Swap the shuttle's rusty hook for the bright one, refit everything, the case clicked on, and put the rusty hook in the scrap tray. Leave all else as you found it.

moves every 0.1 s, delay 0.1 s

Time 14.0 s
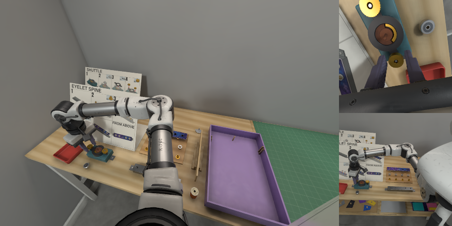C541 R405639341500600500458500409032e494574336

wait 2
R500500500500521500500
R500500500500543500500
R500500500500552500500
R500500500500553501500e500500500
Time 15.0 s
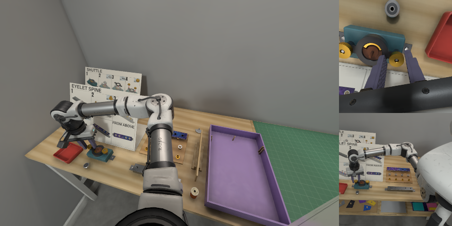C541 R405639341500600500400500506032e494572336

R500500500500552501500
R500500500500553501500
R500500500500553501500
R500500500500553501500
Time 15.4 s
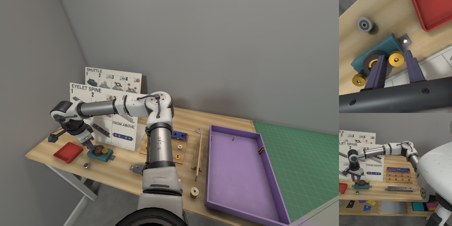C541 R405639341500600500433500575032e494569335

R500500500499553501500
R500499500499552501500
R500499500500552500500
R500500500500553500500
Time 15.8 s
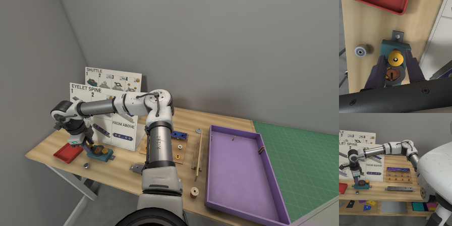C541 R405639341499600500505500600032e493567335

R500500500500553500500
R500500500500553501500
R500500500500552501500
R500500500500552500500
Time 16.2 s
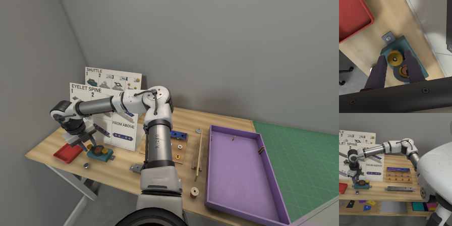C541 R405639341500600500575500567032e493563334

R500500500500553500500
R500500500500553501500
R500500500500553501500
R500499501500549501500
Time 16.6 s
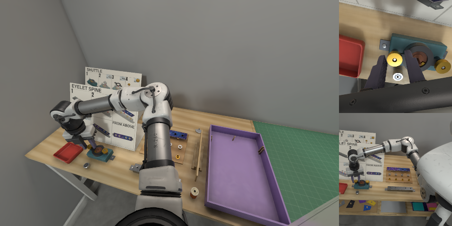C541 R405639341500600500600500494032e492559333

R500500500500531500500
hold
hold
R500499500500500500468
